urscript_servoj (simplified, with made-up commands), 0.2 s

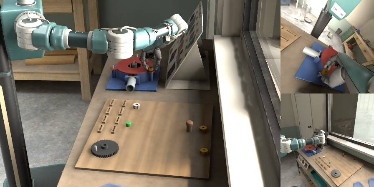R joints 86 25 -90 63 123 -102 -111, 541 -77 77, -2 1 -100, -88 48 3, 23, tips 15 27 125, 24 64 126, 7 65 126, -10 40 66, -22 40 59. Torso joints 610. Base. Camera 151 -1812 906, 17 86 -47, 98 -21 -3
servoj([1.5075, 0.4444, -1.5771, 1.0960, 2.1530, -1.7778, -1.9413])
rq_move(195)
set_thumb([0.015, 0.027, 0.125])
set_index([0.024, 0.064, 0.126])
set_middle([0.007, 0.065, 0.126])
set_ring([-0.010, 0.040, 0.066])
set_little([-0.022, 0.040, 0.059])
set_torso([0.610])
set_base([0.000, 0.000, 0.0000])

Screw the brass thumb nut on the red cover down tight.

servoj([1.5138, 0.4226, -1.5842, 1.0760, 2.1336, -1.8128, -1.9831])
rq_move(242)
set_thumb([0.015, 0.027, 0.124])
set_index([0.024, 0.057, 0.125])
set_middle([0.007, 0.058, 0.125])
set_little([-0.021, 0.040, 0.059])
set_base([0.000, 0.000, -0.0001])
